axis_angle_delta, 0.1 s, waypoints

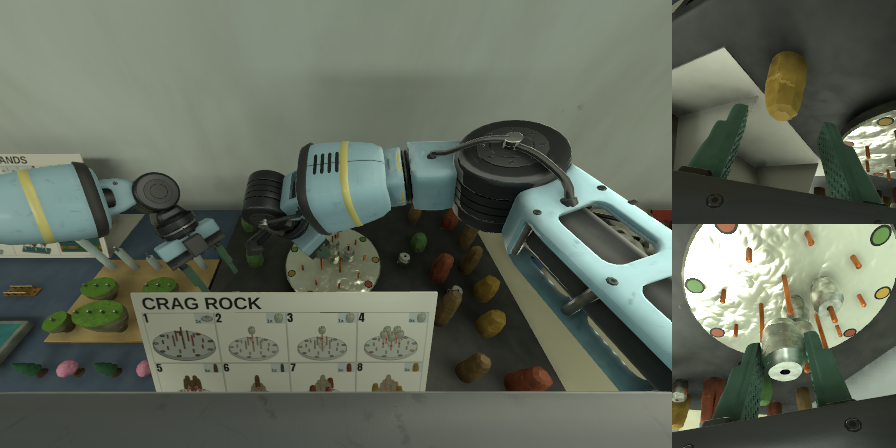R 472 39 136, 28 -32 -90, 77 64 1, 32. L 407 255 109, -32 -38 -87, 78 -63 -1, 56. Base. Head 0 46. Camera 128 0 567, 70 0 -72, 0 -100 0

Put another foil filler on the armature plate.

right position: 0.1 1.1 -0.9; rotation: 0.10 0.00 1.00 5.0; gripper: 2.9
left position: 0.0 -0.1 0.0; rotation: 0.33 -0.36 -0.87 1.0
base: 0.0 0.0 0.0
head: 0.2 -0.2
